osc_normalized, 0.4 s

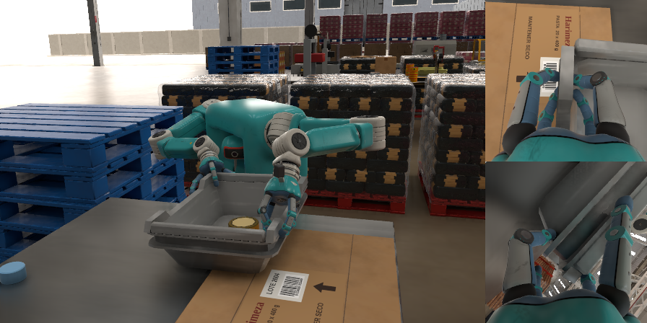R 319 323 1027, 26 91 -33, 24 27 93, 28, tips 0 -29 122, 85 0 118, 0 12 120, -75 0 122. L 368 722 1048, 49 47 -73, 85 -11 51, 10, tips 0 15 120, 20 0 123, 0 -8 121, -22 0 120. Camera 833 1444 1446, -46 -85 -27, -88 48 -2

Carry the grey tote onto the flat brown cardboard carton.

[0.000, 0.003, -0.025, 0.000, 0.000, 0.000, 0.77, 0.000, -0.145, 0.082, 0.000, 0.000, 0.000, 0.000, 0.069, 0.030, 0.000, 0.000, 0.000, -0.002, 0.000, 0.004, 0.000, 0.000, 0.000, 1.00, 0.000, 0.010, 0.004, 0.002, 0.000, -0.008, 0.000, 0.006, -0.006, -0.006, 0.000, 0.000]
